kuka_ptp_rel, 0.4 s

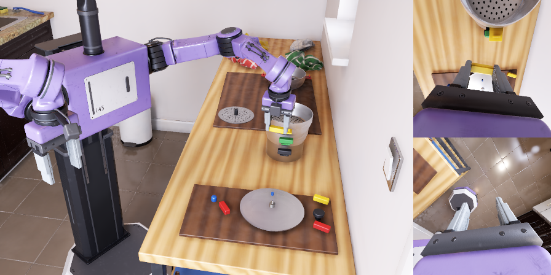R joints 161 51 30 85 85 121 -31, 483 -399 358, 0 0 -100, 8 -100 0, 60. L joints 108 39 75 72 -40 -122 3, 594 288 206, -5 16 -99, 94 33 0, 47. Torso joints 735. Base. Camera 1181 -736 871, -56 64 -52, 75 66 0

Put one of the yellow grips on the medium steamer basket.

R: PTP_REL {A1 -0.04, A2 0.17, A3 -0.07, A4 0.03, A5 -0.04, A6 -0.12, A7 -0.02}
L: PTP_REL {A1 -0.21, A2 2.44, A3 -1.16, A4 -3.99, A5 -0.26, A6 -0.70, A7 -0.16}
L: GRIP(37.3)
